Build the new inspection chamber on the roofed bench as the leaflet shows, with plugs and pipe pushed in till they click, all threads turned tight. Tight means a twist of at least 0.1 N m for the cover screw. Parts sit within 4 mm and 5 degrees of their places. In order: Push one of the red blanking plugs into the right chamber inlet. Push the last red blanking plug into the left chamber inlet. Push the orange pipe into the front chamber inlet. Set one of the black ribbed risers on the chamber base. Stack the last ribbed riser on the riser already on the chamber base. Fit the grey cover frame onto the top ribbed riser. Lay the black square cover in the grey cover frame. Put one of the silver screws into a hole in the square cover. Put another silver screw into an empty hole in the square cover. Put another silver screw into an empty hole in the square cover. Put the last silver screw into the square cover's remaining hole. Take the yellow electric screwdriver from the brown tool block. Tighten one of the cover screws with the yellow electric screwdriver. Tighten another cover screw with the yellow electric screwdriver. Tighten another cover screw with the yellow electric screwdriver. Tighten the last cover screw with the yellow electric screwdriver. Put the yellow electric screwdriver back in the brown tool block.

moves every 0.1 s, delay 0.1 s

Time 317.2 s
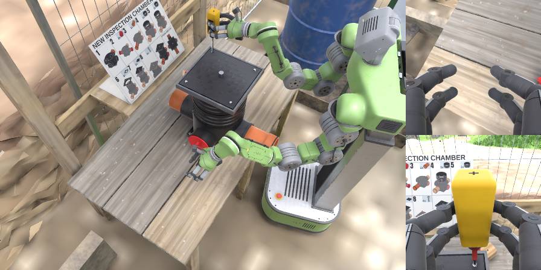C556 R512723536419525553554499584035t519476646i518527646m482526646r482476645e605773508 L491800403443582502518510598045t519530647i518469646m482469647r482531647e589793412

R500503501
hold
hold
R500503501
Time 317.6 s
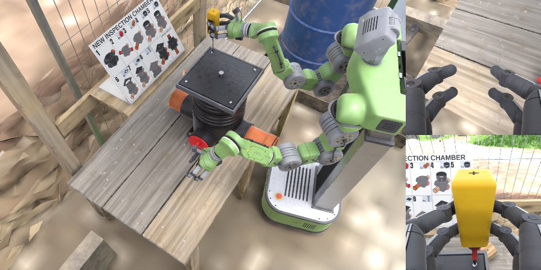C556 R513724536419525553554499584035t519476646i518527646m482526646r482476645e605773508 L491800403443582502518510598045t519530647i518469646m482469647r482531647e589793412

hold
hold
R500503501
hold
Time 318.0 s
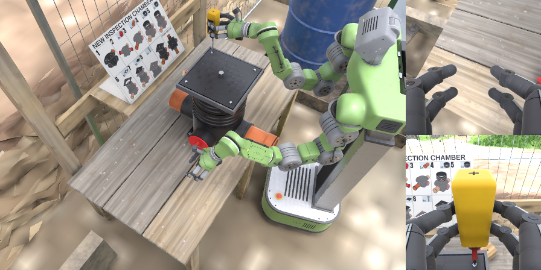C556 R513724537419525553554499584035t519476646i518527646m482526646r482476645e605773508 L491800403443582502518510598045t519530647i518469646m482469647r482531647e589793412

hold
hold
R500503501
hold
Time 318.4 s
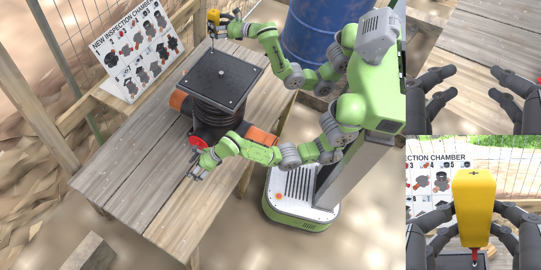C556 R512724537419525553554499584035t519476646i518527646m482526646r482476645e605773508 L491800403443582502518510598045t519530647i518469646m482469647r482531647e589793412

hold
hold
R500503501
hold
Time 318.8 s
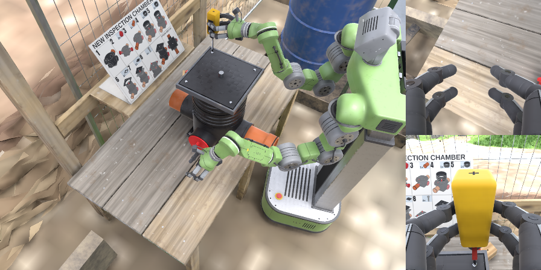C556 R512724537419525553554499584035t519476646i518527646m482526646r482476645e605773508 L491800403443582502518510598045t519530647i518469646m482469647r482531647e589793412

hold
hold
hold
R500503501
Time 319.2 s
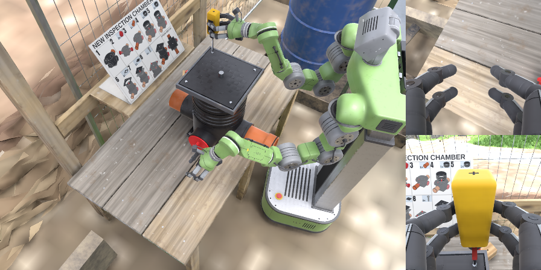C556 R513724537419525553554499584035t519476646i518527646m482526646r482476645e605773508 L491800403443582502518510598045t519530647i518469646m482469647r482531647e589793412

hold
hold
hold
hold
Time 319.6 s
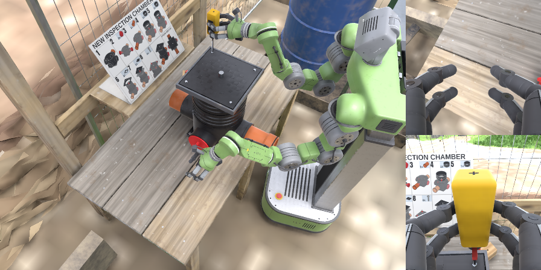C556 R512724537419525553554499584035t519476646i518527646m482526646r482476645e605773508 L491800403443582502518510598045t519530647i518469646m482469647r482531647e589793412

Ri501445461m501445462r501551467
hold
R500503501
hold
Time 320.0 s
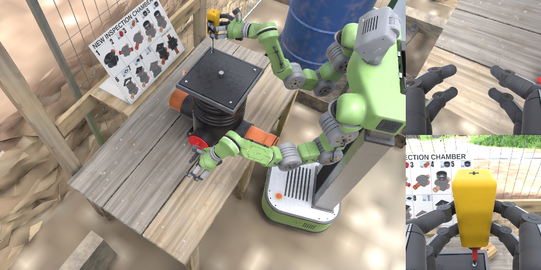C556 R512724536418525552554499584034t519476646i518527646m482526646r482476645e605773509 L491800403443582502518510598045t519530647i518469646m482469647r482531647e589793412

hold
Ri501445462m501445463r501551468
hold
hold
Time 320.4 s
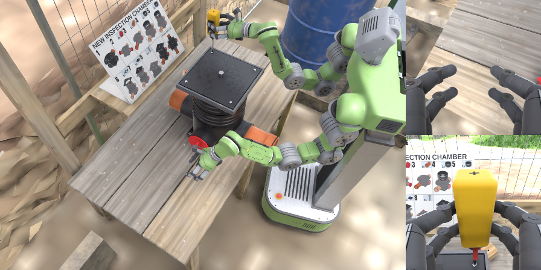C556 R512724536418524551553499585034t519476646i518527646m482527646r482476645e605774509 L491800403443582502518510598045t519530647i518469646m482469647r482531647e589793412

hold
Rt499539480i501445461m501445462r501550468
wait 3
R500502501500501499500i501444461m501445463r501550469
R501501501500499499500i501444461m501445463r501550469
R501500501500498500500i501445461m501445462r501550468
R501500502500499500500e498502502
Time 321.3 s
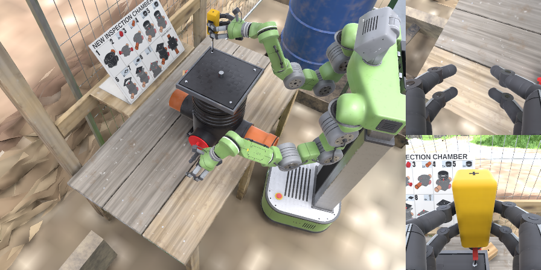C556 R512724536417525550552499585034t518476646i518527646m482527646r482476645e605773509 L491800403443582502518510598045t519530647i518469646m482469647r482531647e589793412

R501500501500499500500e495503501 Le499500500
R501500501500498500500e495503502 Le499499500
R501499501500498500500e497502502 Le500498500
R502499502500498500500
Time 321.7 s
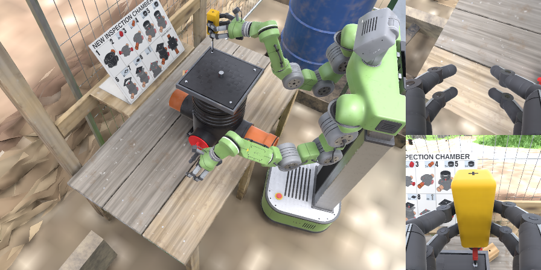C556 R512724536416525548550499587035t518476646i518527646m482527646r482476645e604775510 L491800403443582502518510598045t519530647i518469646m482469647r482531647e589793412

R502498501500498500500
R502497501500498500500
R502496501500498500500
R503495501500498500500
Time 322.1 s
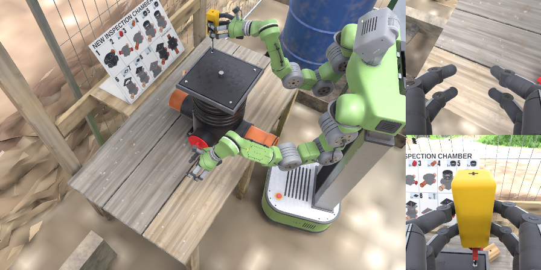C556 R512724536415525546547499588035t517476646i518527646m482527646r482476645e604775511 L491800403443582502518510598045t519530647i518469646m482469647r482531647e589793412

R503496501
hold
hold
hold
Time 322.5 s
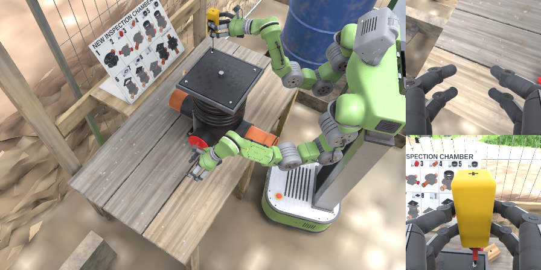C556 R512723537414526544545499589035t517476646i518527646m482527646r482476645e604774511 L491800403443582502518510598045t519530647i518469646m482469647r482531647e589793412

R506491497
R512483493500501501500
R522478487500502501500
R531479482500502500500
R539485477500503500500
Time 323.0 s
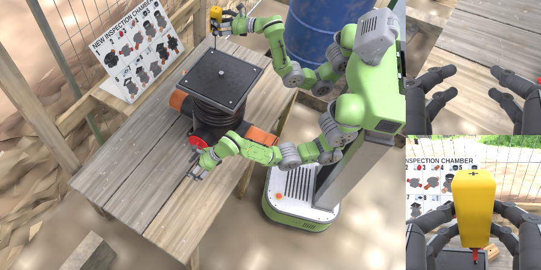C556 R516718534414525545547499588035t517476646i518527646m482527646r482476645e604771509 L491800403443582502518510598045t519530647i518469646m482469647r482531647e589793412

R544493474500503500500
R546498473500503500500
R547499473500503500500
R546500472499503500500
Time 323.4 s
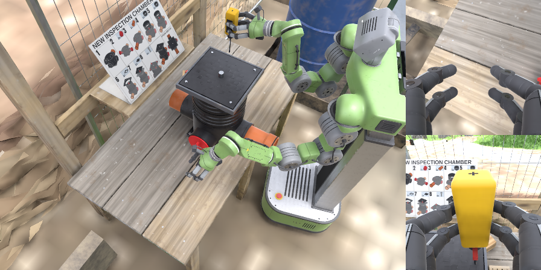C556 R533714523416525549550499587035t517476646i518527646m482527646r482476645e610771500 L491800403443582502518510598045t519530647i518469646m482469647r482531647e589793412

R545500472499503500500
R541500475
R536501479500502500500
R527505485500502499500
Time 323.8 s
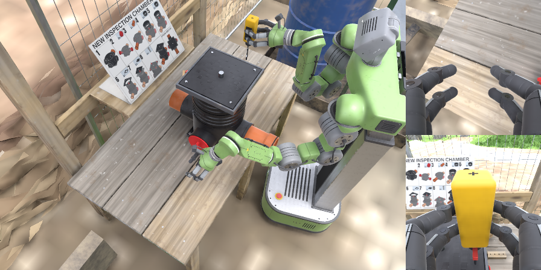C556 R551714512418524551553500585034t517476646i518527646m482527646r482476645e619773490 L491800403443582502518510598045t519530647i518469646m482469647r482531647e589793412

R518510491
R509514496
R503515499
R501510500
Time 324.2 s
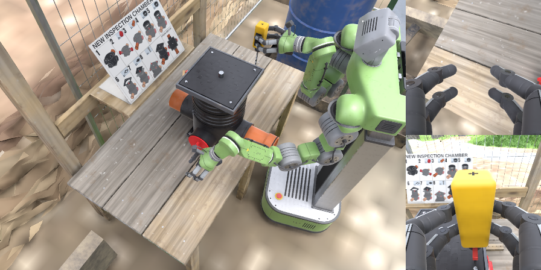C556 R559718507419525553554500584034t517476646i518527646m482527646r482476645e624777486 L491800403443582502518510598045t519530647i518469646m482469647r482531647e589793412

hold
hold
hold
R502501501
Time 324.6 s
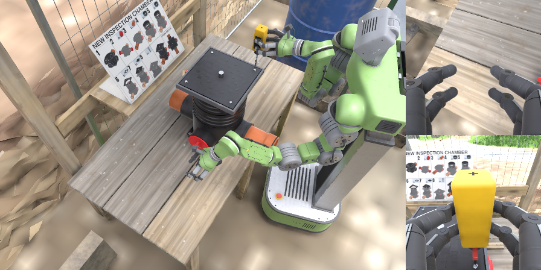C556 R559721507419525553554499584034t517476646i518527646m482527646r482476645e625779487 L491800403443582502518510598045t519530647i518469646m482469647r482531647e589793412

R503503501e499505499
R503504500
R502503500
hold
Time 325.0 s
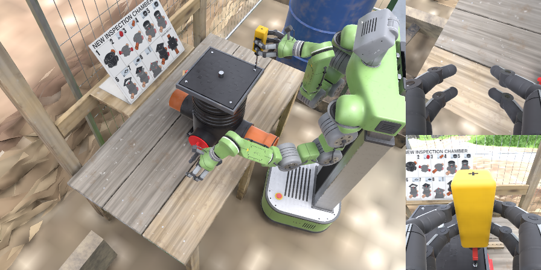C556 R559722507419525553554499584034t517476646i518527646m482527646r482476645e625781487 L491800403443582502518510598045t519530647i518469646m482469647r482531647e589793412

hold
hold
R502501501
R502502501
R502502501
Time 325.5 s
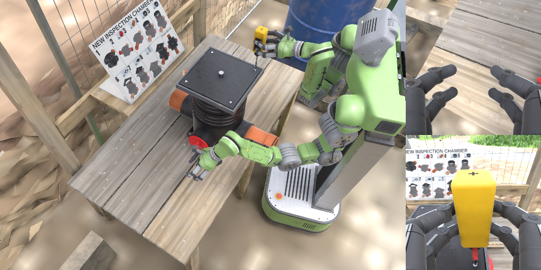C556 R559723507419525553554499584034t517476646i518527646m482527646r482476645e625781487 L491800403443582502518510598045t519530647i518469646m482469647r482531647e589793412

hold
Rt501539480i500445460m500445461r500550469
R500502500
hold
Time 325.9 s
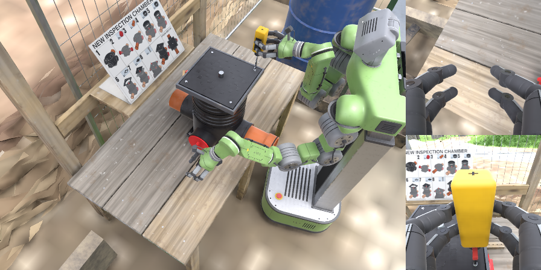C556 R560723507419525553554500584034t518476646i518527646m482526646r482476645e625782487 L491800403443582502518510598045t519530647i518469646m482469647r482531647e589793412

hold
Re482508484
Re482508484
R500502500
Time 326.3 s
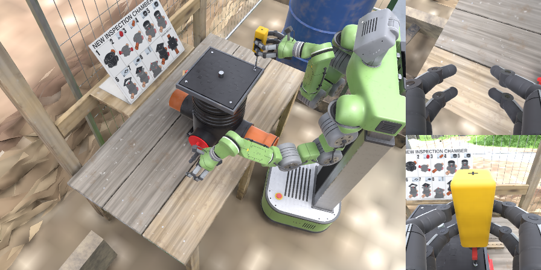C556 R560723507419525553554500584034t518476646i518526646m482526646r482476645e625782486 L491800403443582502518510598045t519530647i518469646m482469647r482531647e589793412

hold
R501502501
hold
hold
